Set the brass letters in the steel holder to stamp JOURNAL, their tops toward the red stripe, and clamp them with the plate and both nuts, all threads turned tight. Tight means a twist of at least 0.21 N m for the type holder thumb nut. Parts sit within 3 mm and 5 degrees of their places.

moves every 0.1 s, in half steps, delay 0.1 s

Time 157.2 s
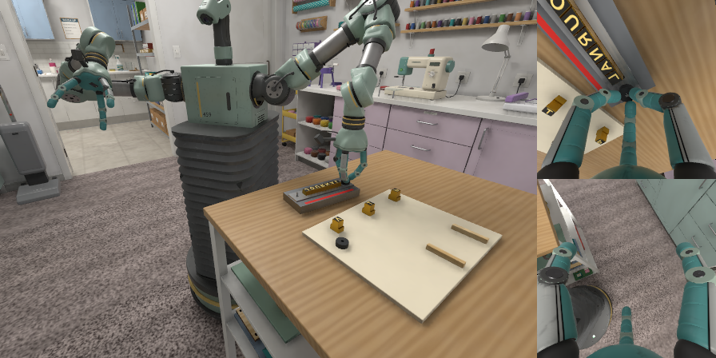C525 R375533435508573432408531522142t500418647i571541647m429541647e318524506 L558581427500600500459500591015t500513645i509487646m483498646e580470469

L498486502500446500500t500511501i511499501m495489501
L498486502500414500500i511499501e490488500
L498492502500396500500i506500500
L500496502500398500500i502501500m499499500
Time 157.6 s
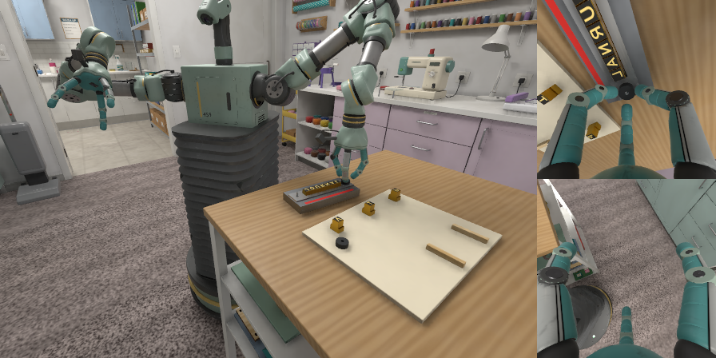C525 R375533435508573432408531522142t500418647i571541647m429541647e318524506 L558580427500600500436499577030t500524646i519487647m480489646e579469470

L500498502500414500500
L502498502500448500500
L500498502
L500498502500494500500
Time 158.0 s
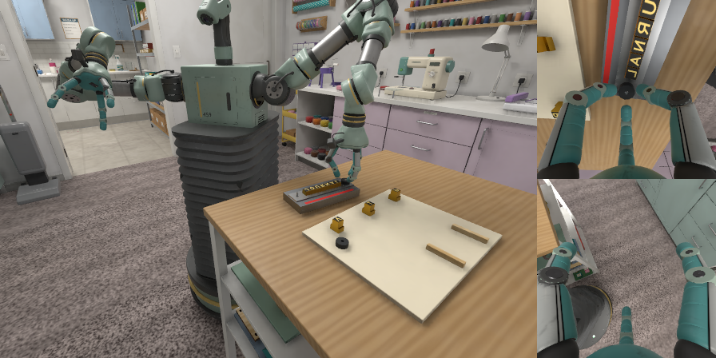C525 R375533435508573432408531522142t500418647i571541647m429541647e318524506 L558579427500600500405499531033t500524647i521488646m479488647e578468470

hold
hold
hold
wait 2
L500506502
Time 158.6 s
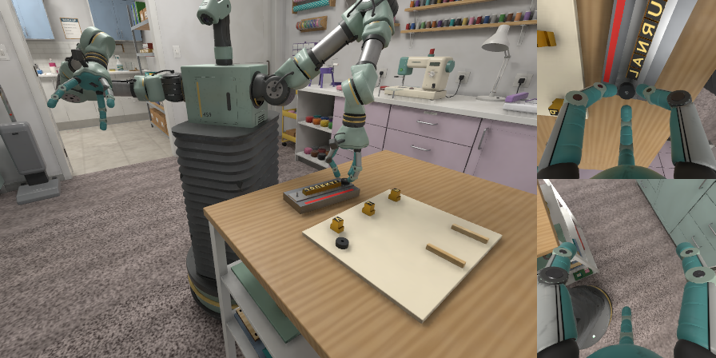C525 R375533435508573432408531522142t500418647i571541647m429541647e318524506 L558579427500600501404499529033t500524647i521488646m479488647e578468470

L499512504498500498500
L499516504
L500514502
L500510502
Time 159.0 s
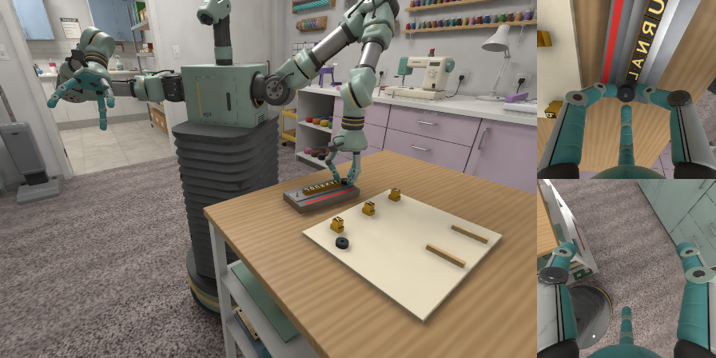C525 R375533435508573432408531522142t500418647i571541647m429541647e318524506 L558582428500600500404500529033t500525647i521488646m479488647e579469468

L502506502
hold
L500498502
Lt500499500
Lt500495500i496502500m504503500
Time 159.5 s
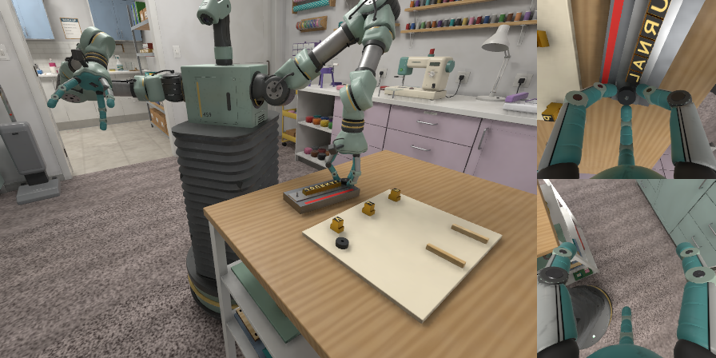C525 R375533435508573432408531522142t500418647i571541647m429541647e318524506 L558583427500600500404500529033t500525646i521488646m479488647e579470467

hold
Lt500495500i496502500m504503500
Lt500498500i496503500m504503500
Lt500496499i495503498m505503498
Lt500487493i483510490m517510490
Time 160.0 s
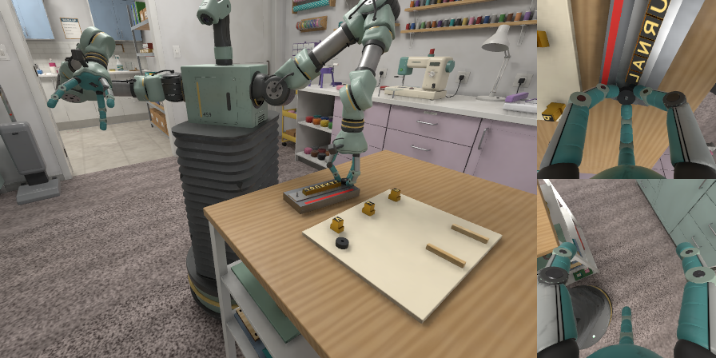C525 R375533435508573432408531522142t500418647i571541647m429541647e318524506 L558583427500600500404500529024t500520647i518490647m483490647e579470467

Lt500478488i474515482m527515481
Lt500478488i474515482
L500496502500510500500t500477487i472516480m528516480
L500496502500524500500t500477487
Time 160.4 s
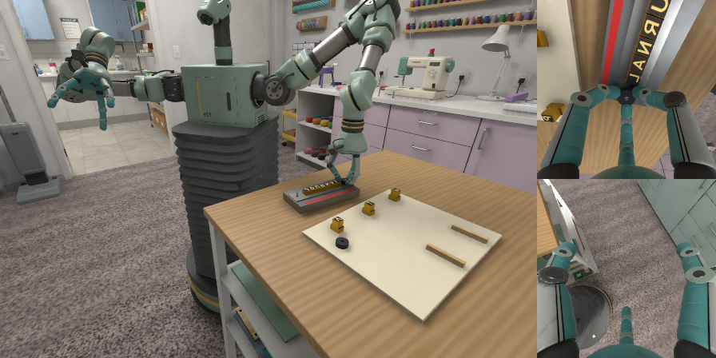C525 R375533435508573432408531522142t500418647i571541647m429541647e318524506 L558583427500600500404500529021t500518646i516491646m484491646e579470467

L500496502500538500500i472517479m529516479
L500496502500544500500
L500496502500544500500
L501496504500540500500i475520481m532513479
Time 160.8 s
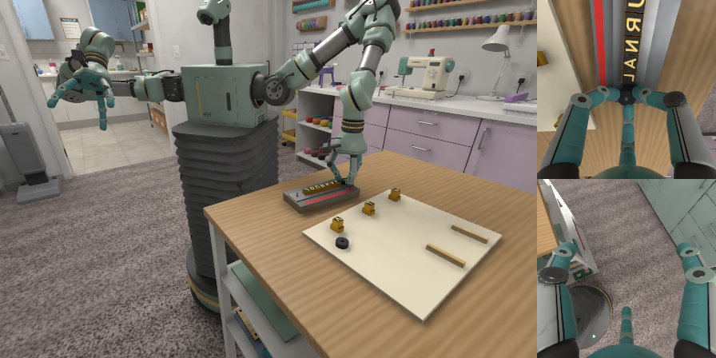C525 R375533435508573432408531522142t500418647i571541647m429541647e318524506 L558584427500600500414500550021t500518646i513488645m482494646e579470467

L501496504500530500500
Li478523482m534509479
Li478525480m533508479
L500496500500502498500t500479488i480524482m530505482
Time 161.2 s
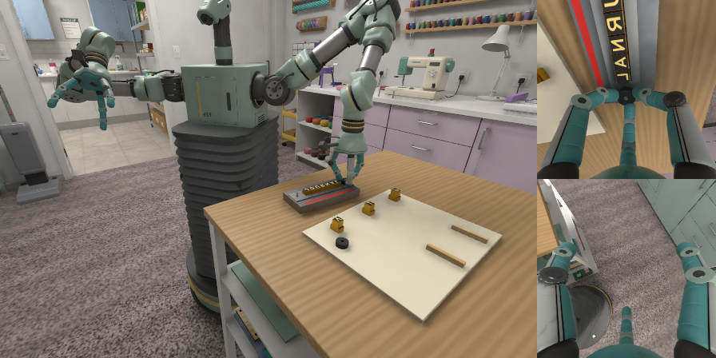C525 R375533435508573432408531522142t500418647i571541647m429541647e318524506 L558584428500600500423500564020t500518646i513486646m483496645e579470467

Lt500476487i478526479m532506480
Li478527479m533506480
hold
L500496502500510500500i478528479m533505480
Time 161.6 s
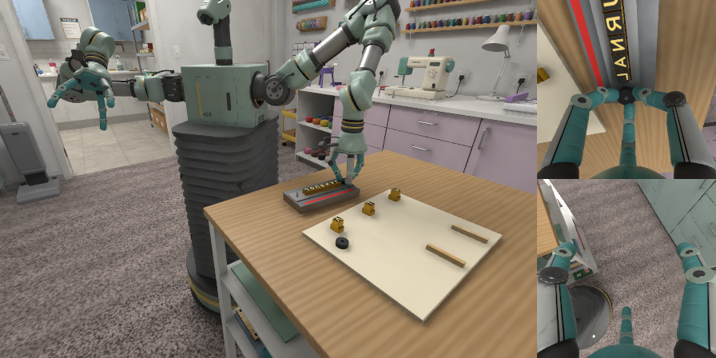C525 R375533435508573432408531522142t500418647i571541647m429541647e318524506 L558583428501600500423500564020t500518646i513487646m483496645e579470467

L500496502500524500500
L500496500500528500500i479529479m534504480
L498496500500520500500
Lt499477487i480531479m533502481
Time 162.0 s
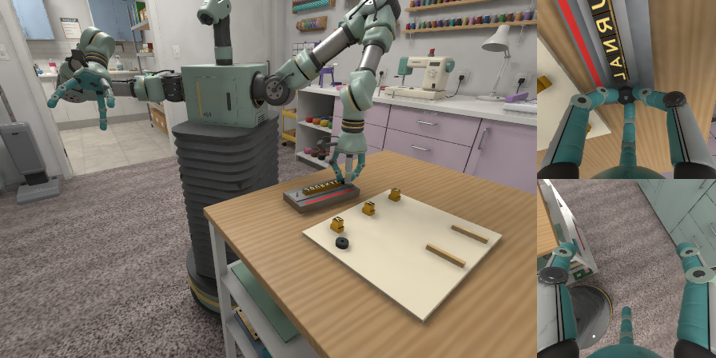C525 R375533435508573432408531522142t500418647i571541647m429541647e318524506 L559583428500600500431500572020t500518646i513486646m483496645e579470467

hold
Lt499477487i481532479m533500481
hold
L498496500498510500500t499476486i481533478m534499481
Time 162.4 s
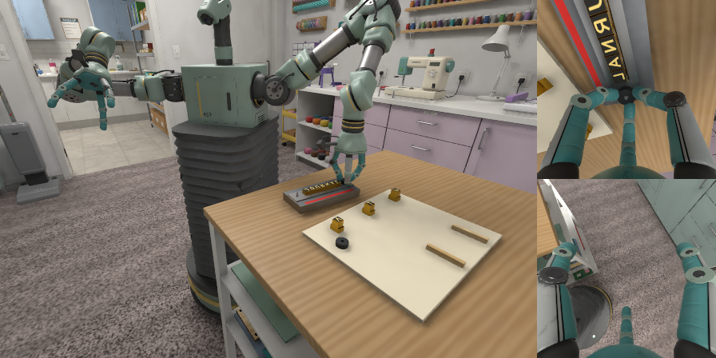C525 R375533435508573432408531522142t500418647i571541647m429541647e318524506 L559583428500600500432500574020t500518646i513487646m483496645e579470467

L498496500498522500500
L498496500500526500500
L498496500500520500500t499476486i481534477m534498481
hold
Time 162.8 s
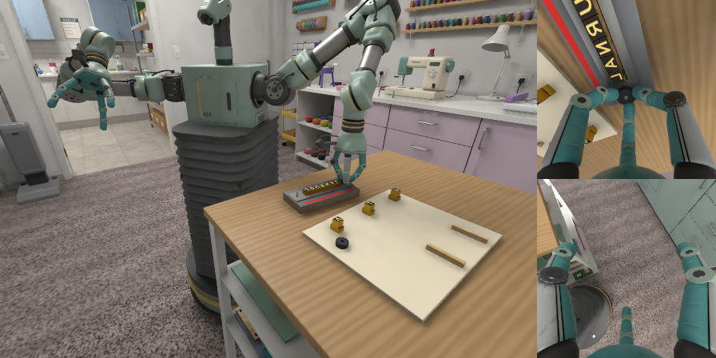C525 R375533435508573432408531522142t500418647i571541647m429541647e318524506 L559583428500600500440500580020t500518646i514487646m484496645e579470467

Lt499476486i481535477m534497481
Lt499476486m535497481
Lt499476486m535496481
L498496500500510500500t499476486
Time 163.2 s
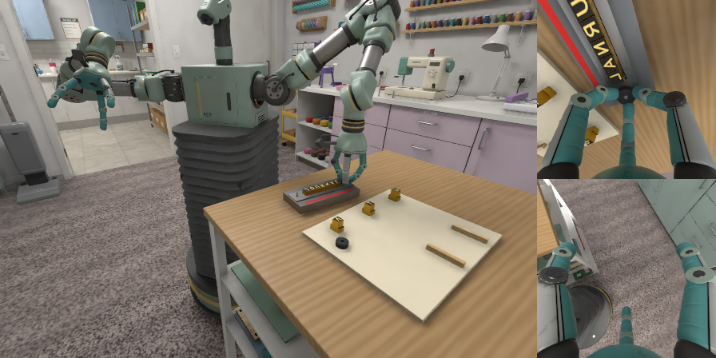C525 R375533435508573432408531522142t500418647i571541647m429541647e318524506 L559583428500600500442500581020t500518646i515487646m484495645e579470467

L496496501500522500500t499476486
L497498505502526500500t499475486m504510497
L499498504500518500500t499476486i480523481m500520495
hold
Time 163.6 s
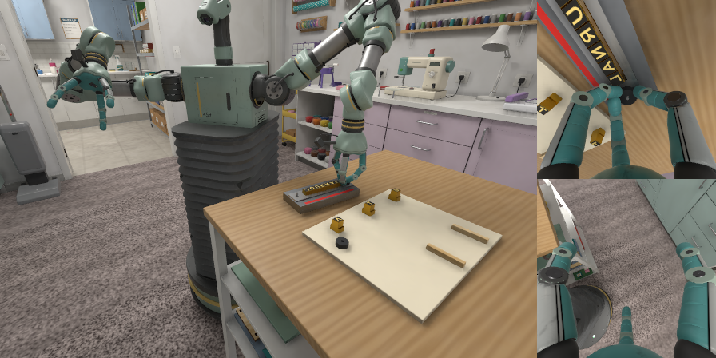C525 R375533435508573432408531522142t500418647i571541647m429541647e318524506 L558583427500600500451500587018t500520646i515493645m507487636e579470467

Lt499475486i482523482
Lt499475486i483524482m501515495
Lt499473485i482523482m506510493
Lt499486494i489510493m503504497
Lt500499500i500501500m500499500
Lt500502500i502500500m499499500
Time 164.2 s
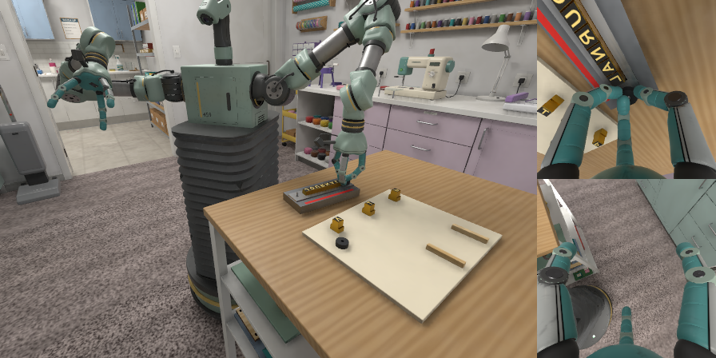C525 R375533435508573432408531522142t500418647i571541647m429541647e318524506 L558583427500600499452501588011t500520646i515493645m503496637e579470467

Lt500503500i503500500m497498501
Lt500503499i503500499
Lt500502500m497499501
Lt500499500i502501500m497500501
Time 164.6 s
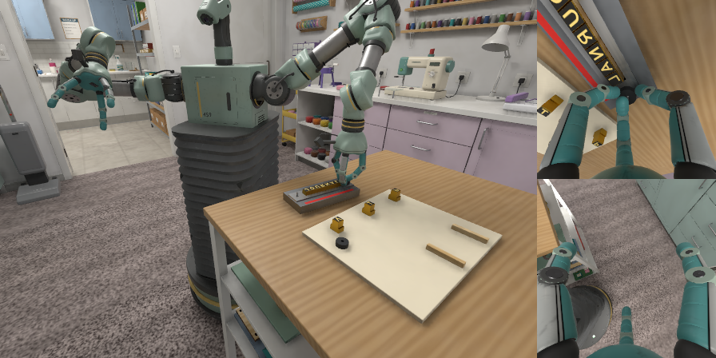C525 R375533435508573432408531522142t500418647i571541647m429541647e318524506 L558583427500600499453501588017t500523646i517490646m502494637e579470468

Li502502500m496500501
Li503503500
L501496504m496500501
L501494504
L499492504i503503501m496501502
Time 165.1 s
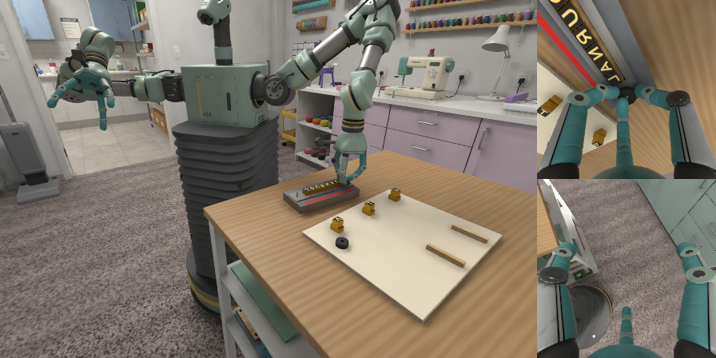C525 R375533435508573432408531522142t500418647i571541647m429541647e318524506 L559583427500600500453500588017t500522646i517490645m500493637e579470467

L498482502t500501500i503503501
L497464503
L496444491500486500500i503503500m501500499
L490432472500462500500i502499500m495497502
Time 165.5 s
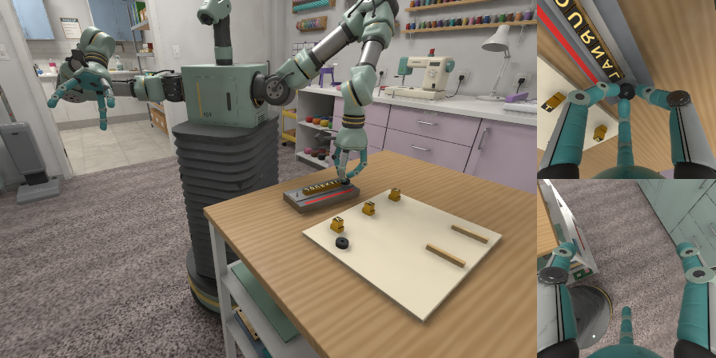C525 R375533435508573432408531522142t500418647i571541647m429541647e318524506 L558579427500600500452500588018t500523646i520492646m497494638e579468469

L484440448500432500500t500501500i501496500m489495505e490492490
L478464427500406500500m486495507e494506456
L475486415500392500500i500497501m488497506e488512429
L474498411500386500500m492498504e475506415
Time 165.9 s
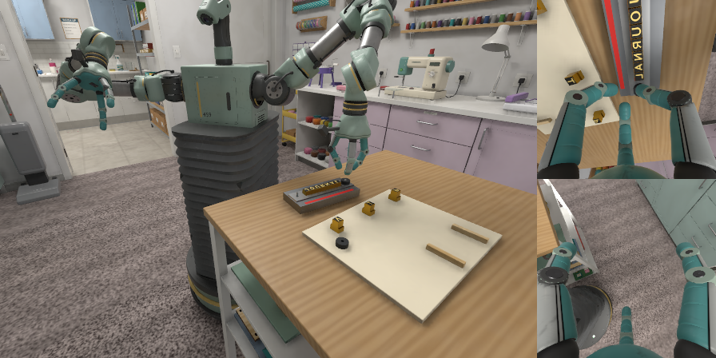C525 R375533435508573432408531522142t500418647i571541647m429541647e318524506 L555570417501600500418500557028t500524646i521489646m486489644e576466469

L472498412498384500500m495499502e465502416
L472498412498384500500i500499500e459502417
L473496414498384500500e454502420
L473498414498384500500e463514424
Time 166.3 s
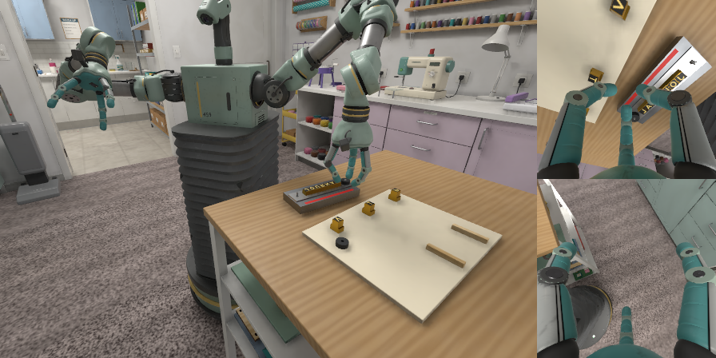C525 R375533435508573432408531522142t500418647i571541647m429541647e318524506 L550570400501600501401501486032t500524646i521488647m480488646e570467453

L472496412498384500500e464518428
L474498411496384501500e468526431
L474498411498384500500e462526433
L473498414498384500500e465532434
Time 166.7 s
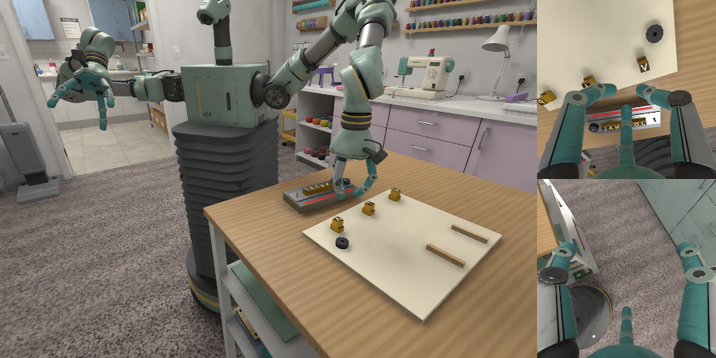C525 R375533435508573432408531522142t500418647i571541647m429541647e318524506 L545570383500600500437501422032t500524646i521488647m480488646e563469439

L473500414498386500500e462536433
L473508416498388498500e461540433
L479522431498406500500
L486540456498440500500
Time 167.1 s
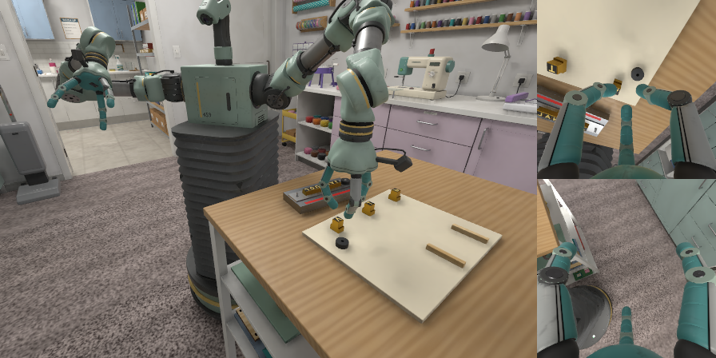C525 R375533435508573432408531522142t500418647i571541647m429541647e318524506 L540571366501600500506500400032t500524646i521488647m480488646e556476427

L496542480498470500500
L499530494
L500514500
L500504502
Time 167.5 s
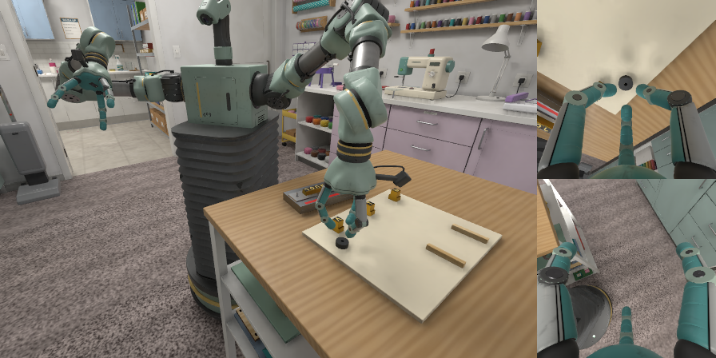C525 R375533435508573432408531522142t500418647i571541647m429541647e318524506 L539578362500600500526500403032t500524646i521488647m480488646e553481420

hold
hold
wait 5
L501508504
L503520505
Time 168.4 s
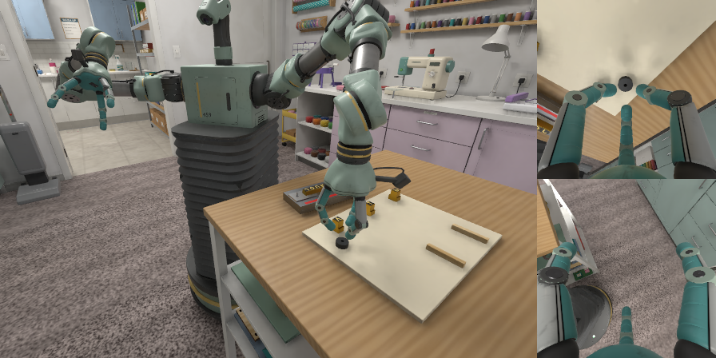C525 R375533435508573432408531522142t500418647i571541647m429541647e318524506 L539579362500600500525500403032t500524646i521488647m480488646e553481420

L503532505
L503534503
L500526502
L500514502500500500500
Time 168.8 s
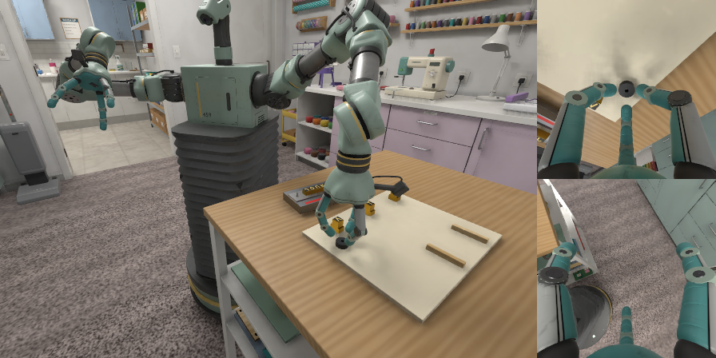C525 R375533435508573432408531522142t500418647i571541647m429541647e318524506 L540584362500600500525500403032t500524646i521488647m480488646e553484418

hold
hold
L500498502
Lt500496500i496503500m504502500
hold
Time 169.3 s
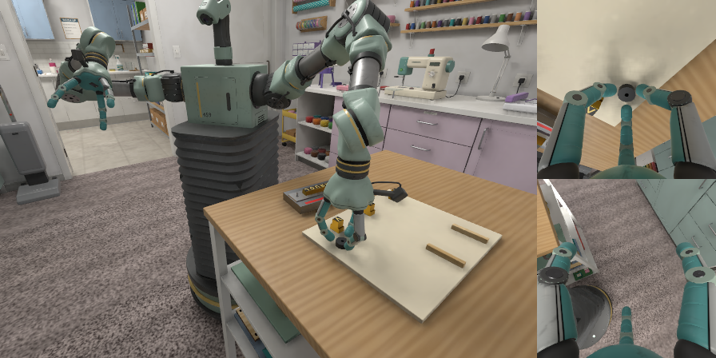C525 R375533435508573432408531522142t500418647i571541647m429541647e318524506 L540586362500600500525500403032t500524646i521488647m480488646e553485418

Li496503500m504502500
Lt500496500i495502500m504503500
Li495502500m504503500
Lt500496501i495502500m502501500
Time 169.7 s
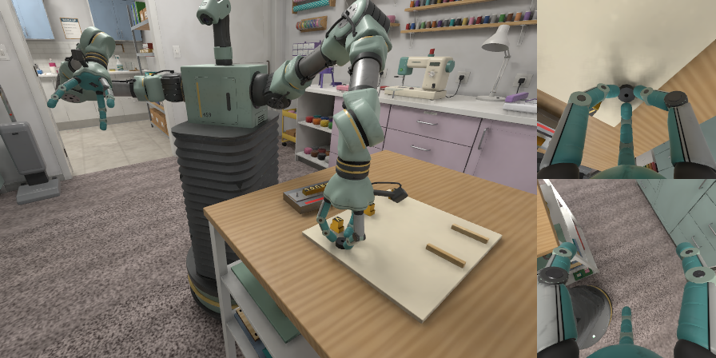C525 R375533435508573432408531522142t500418647i571541647m429541647e318524506 L540587362500600500525500403023t500520646i517490647m484490647e553485418

Lt500500499i498501499m502501499
Lt500496498i493504496m507504496
Li492504496m508504496
Lt500496499m508504497
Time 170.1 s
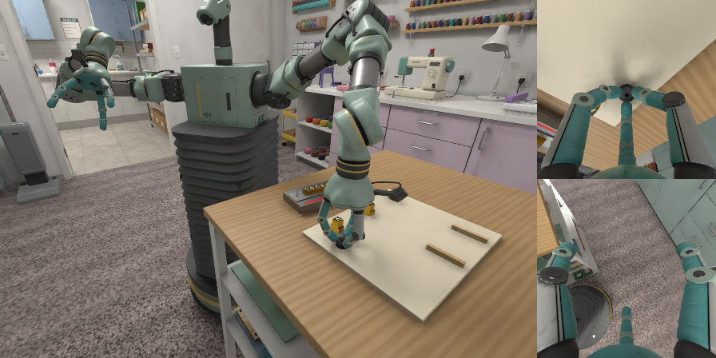C525 R375533435508573432408531522142t500418647i571541647m429541647e318524506 L540586362500600500525500403016t500516645i514492646m486492646e553485418

Lt500497499i493504497m507503497
Lt500496498i492504496m508504496
Lt500495498i491505496m509505496
Li490505495m510505495
L500490502t500493497i489506494m511506494
L500472502i488506493m512506493
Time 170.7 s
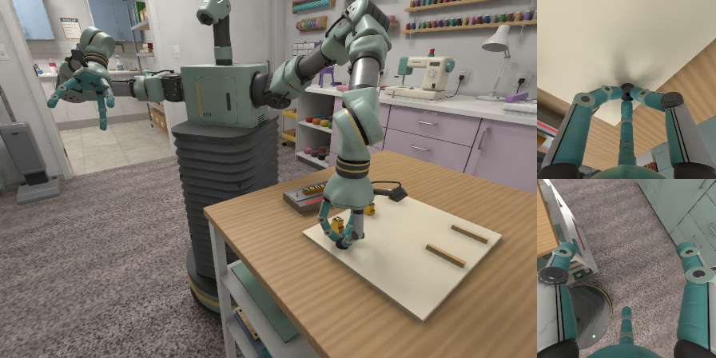C525 R375533435508573432408531522142t500418647i571541647m429541647e318524506 L540586362500600500525500403014t500515645i513493646m487493646e553485418

L496448511500488500500t500492496
L488428529500468500500e509458533
L477432554500440500500e510448543
L466456579500414500500
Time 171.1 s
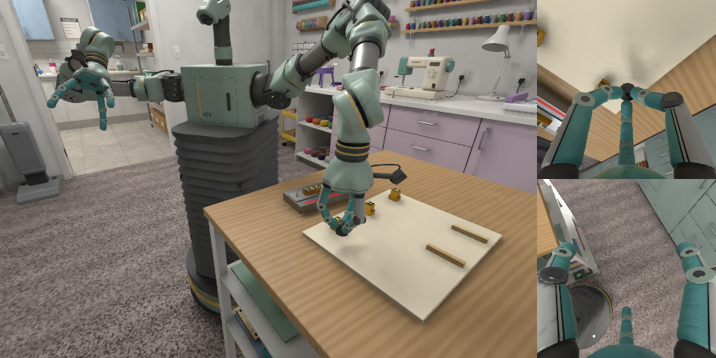C525 R375533435508573432408531522142t500418647i571541647m429541647e318524506 L538577365500600500537500407014t500515645i513493646m488493646e554480421

L459482593500398500500
L456494598500390500500
L458498595500390500500
L461498591502396500500e452448525
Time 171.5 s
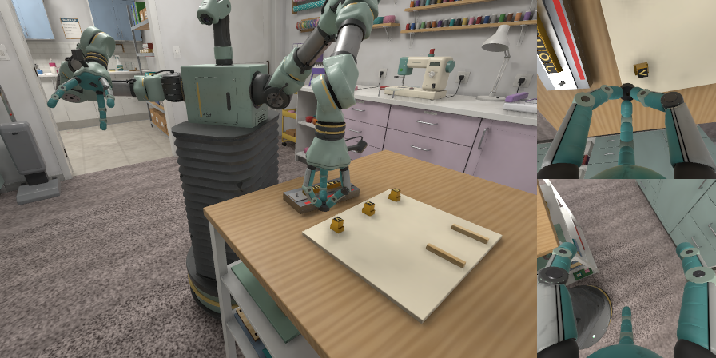C525 R375533435508573432408531522142t500418647i571541647m429541647e318524507 L531574382500600499586500449014t500515645i513493646m488493646e551468430

L464498586502402500500e475464524
L465498584500404502500e495478526
L467498581500406502500e507484523
L471504572500418502500e507492515
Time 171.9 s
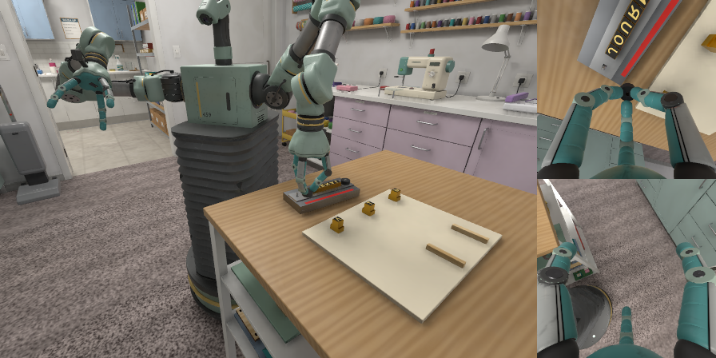C525 R375533435508573432408531522142t500418647i571541647m429541647e318524506 L523574398500600500600500510014t500515645i513493646m488493646e546460435

L476510557500434500500e504500501
L485516536500458500500e505510493
L493514516502480500500e506514489
L499510506e506512489
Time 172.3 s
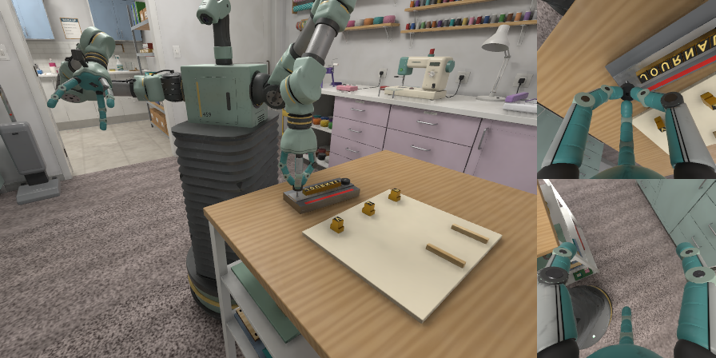C525 R375533435508573432408531522142t500418647i571541647m429541647e318524506 L519576407500600500589500546014t500515645i513493646m488493646e546459437

hold
hold
hold
hold
hold
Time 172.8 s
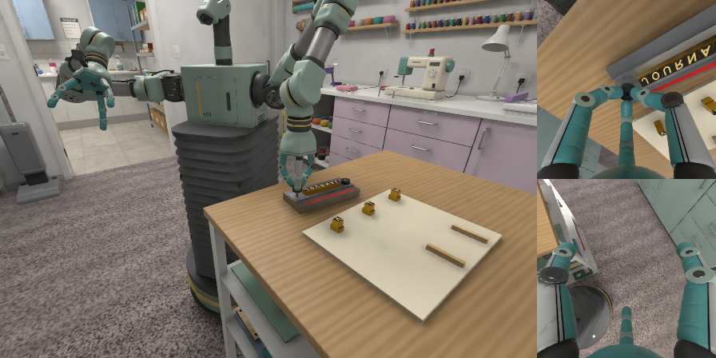C525 R375533435508573432408531522142t500418647i571541647m429541647e318524506 L519577407500600501588499547014t500515645i513493646m488493646e547460436

hold
L500500500498500500500
L502502500e511510495
Le518514496
L502502502
L500502502e515512495
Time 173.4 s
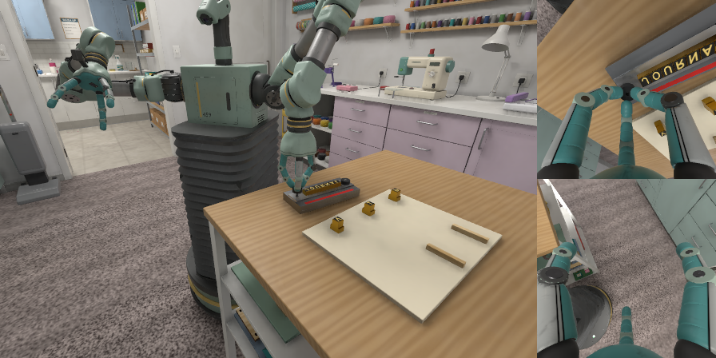C525 R375533435508573432408531522142t500418647i571541647m429541647e318524506 L519577407500600500588500547014t500515645i513493646m488493646e549461436

L500504502e517514494
L500504502e517516494
L500506502e513514493
L500506502e514516491
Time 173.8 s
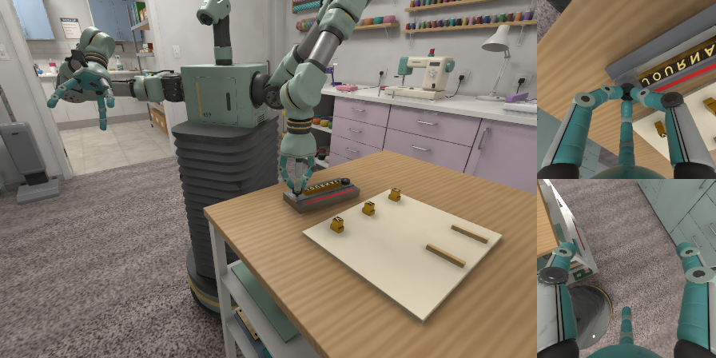C525 R375533435508573432408531522142t500418647i571541647m429541647e318524506 L519578407500600500588500547014t500515645i513493646m488493646e552463436

L500508502e514516491
L500506502e514516491
L500506502e512516491
Le513514495
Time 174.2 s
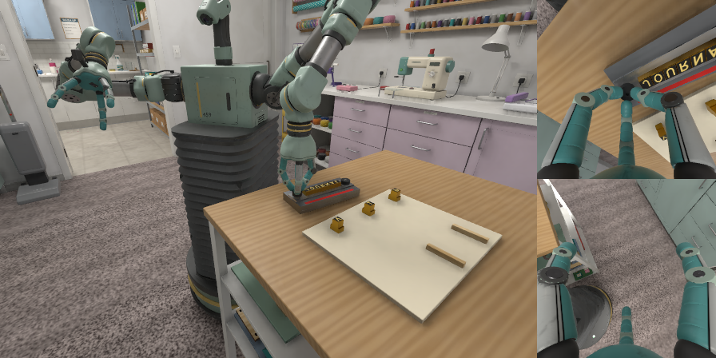C525 R375533435508573432408531522142t500418647i571541647m429541647e318524506 L519580407500600500588500547013t500515645i513493646m488493646e555466434

hold
hold
hold
hold
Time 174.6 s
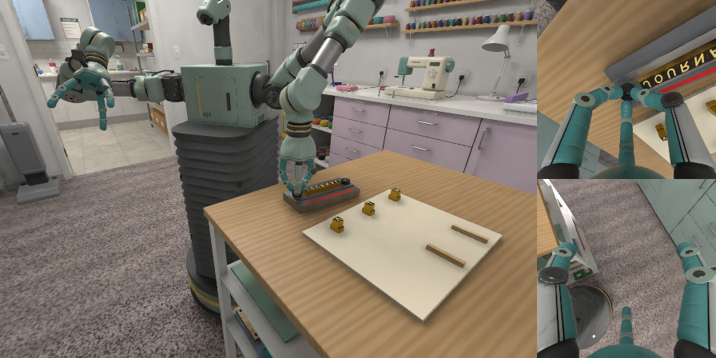C525 R375533435508573432408531522142t500418647i571541647m429541647e318524506 L519580407500600500588500547014t500515645i513493646m488493646e556468434

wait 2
L503502503500530500500e528524498
L505502503500562500500
L505502503500598502500
L505502503500620500500
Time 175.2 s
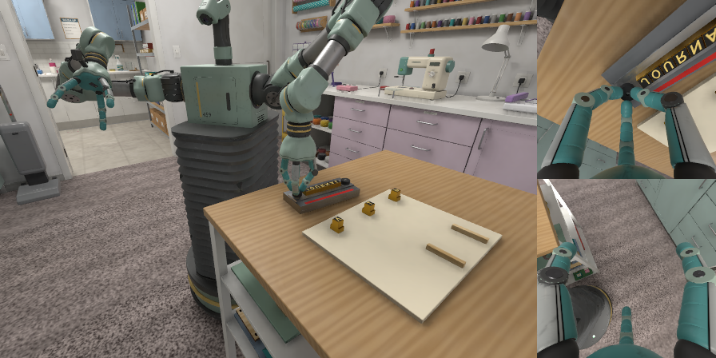C525 R375533435508573432408531522142t500418647i571541647m429541647e318524506 L519580407500600500597500524014t500515645i513493646m488493646e560470435

L505502503500632500500
L504502501500636500500
L504502501500636500500
L504502499498636498500
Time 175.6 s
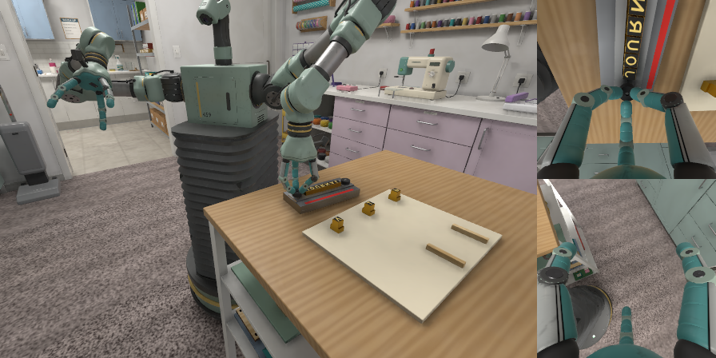C525 R375533435508573432408531522142t500418647i571541647m429541647e318524506 L519580408499600500583501445014t500515645i513493646m488492646e562472435

L504502499498636498500
L504502499498636498500
L502502500500638500500
L502502498500638500500
